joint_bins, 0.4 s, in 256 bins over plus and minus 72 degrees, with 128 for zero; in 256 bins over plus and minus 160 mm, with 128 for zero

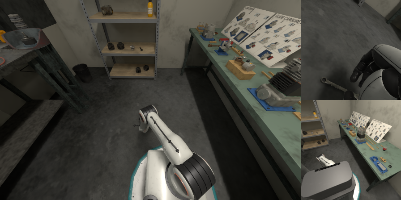R joints -33 93 77 -133 39 157, 598 233 52, 6 -2 -100, 97 -24 6, 10, tips 25 45 155, 25 90 157, 9 61 106, -14 57 94, -30 55 85. Torso joints 171. Base. Head 3 49. Camera 19 162 1234, 65 3 -76, 5 -100 0

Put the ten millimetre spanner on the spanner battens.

131 136 117 128 125 124 18 128 128 128 128 128 128 128 128 128 128 128 128 128 128 128 128 128 128 128 128 128
